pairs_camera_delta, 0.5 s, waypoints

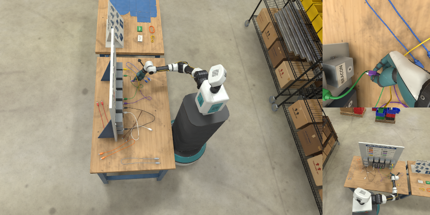R -270 -268 2246, -68 74 -5, -14 -6 99, 2, tips 15 35 125, 16 59 126, 7 45 63, -10 43 56, -22 41 51. Base. Camera 1968, 12 -45 -88

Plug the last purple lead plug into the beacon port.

position x=-25 y=+1 z=-2 rotation rx=-0.2 ry=-0.4 rz=+0.8 grip=-2 thumb thumb_x=+1 thumb_y=+9 thumb_z=-3 index index_x=+1 index_y=-10 index_z=-3 middle middle_x=+0 middle_y=-1 middle_z=+1 ring ring_x=+0 ring_y=-1 ring_z=+1 little little_x=+0 little_y=+0 little_z=+0 | base forward=+0 left=+0 turn_left=+0.0
